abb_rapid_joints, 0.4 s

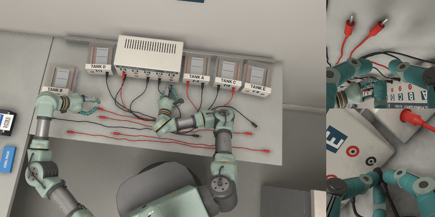R joints 51 34 -79 117 50 -147 -38, 552 -249 36, 75 -51 -42, -46 4 -89, 8, tips 0 -11 146, 12 5 147, -11 4 147. L joints 75 29 -68 60 138 -97 -101, 613 118 86, -7 -64 -77, 90 29 -32, 25, tips 0 20 147, 18 -10 147, -18 -11 147. Torso joints 308. Base. Camera 187 -58 1242, 23 -10 -97, -39 -92 0
T_ROB_R: MoveAbsJ [50.6,34.3,-78.5,117.4,50.2,-146.7,-37.6], vmax, fine, tool0;
T_ROB_R: g_MoveTo 7.5;
T_ROB_R: Set_thumb [0.0,-10.8,146.1];
T_ROB_R: Set_index [11.7,4.9,146.6];
T_ROB_R: Set_middle [-11.0,4.4,146.8];
T_ROB_L: MoveAbsJ [74.6,29.1,-68.1,59.8,137.6,-96.6,-100.9], vmax, fine, tool0;
T_ROB_L: g_MoveTo 25.4;
T_ROB_L: Set_thumb [0.0,20.5,146.9];
T_ROB_L: Set_index [18.3,-10.3,146.8];
T_ROB_L: Set_middle [-17.8,-10.5,146.7];
Set_torso [307.9];
Set_base [0.0,0.0,0.0];

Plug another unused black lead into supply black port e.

T_ROB_R: MoveAbsJ [58.2,39.8,-83.9,119.7,50.3,-130.7,-45.9], vmax, fine, tool0;
T_ROB_R: g_MoveTo 0.0;
T_ROB_R: Set_thumb [0.0,0.4,140.1];
T_ROB_R: Set_index [-5.4,-3.5,136.9];
T_ROB_R: Set_middle [6.5,-3.9,136.3];
T_ROB_L: g_MoveTo 25.1;
T_ROB_L: Set_thumb [0.0,20.3,146.8];
T_ROB_L: Set_index [18.6,-10.3,146.6];
T_ROB_L: Set_middle [-18.3,-10.0,146.5];
Set_base [0.0,0.1,0.0];
